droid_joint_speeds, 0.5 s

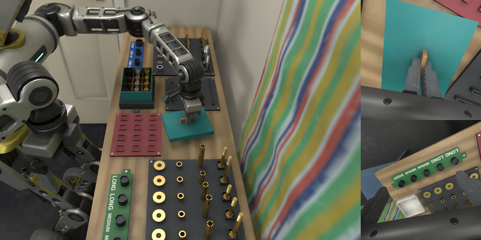R joints 126 68 -93 112 -65 113 -131, 342 -306 270, 0 0 -100, 0 100 0, 110. L joints 93 12 -100 60 -83 84 -108, 555 69 59, 0 1 -100, -42 91 1, 5. Torso joints 338. Base. Camera 619 -617 777, -9 68 -72, 99 17 4

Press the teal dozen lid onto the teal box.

[0.00, 0.00, 0.00, 0.01, 0.00, -0.01, 0.00, 0.00, 0.16, 0.40, -0.06, 0.58, 0.07, 0.03, 0.86, 1.00, 0.003, 0.000, 0.000, 0.000]
